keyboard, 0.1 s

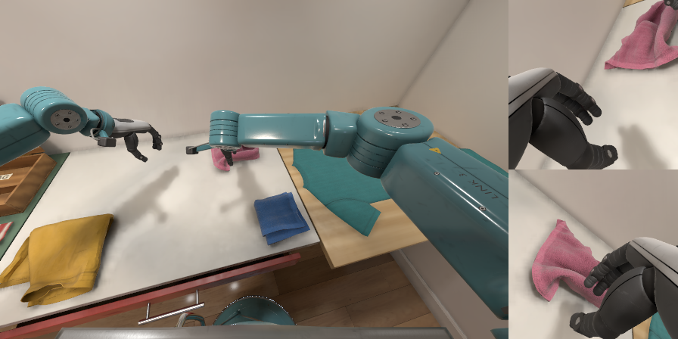R -77 405 395, 0 100 5, -5 -5 100, 35, tips 15 22 124, 22 72 125, 4 72 126. L -322 369 380, 0 100 -1, -34 -1 -94, 40, tips 15 -19 124, 21 -74 125, 4 -74 125. Base. Head 0 50. Camera 623, 0 77 64, 100 0 0

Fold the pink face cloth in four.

R> a3 f2 w1
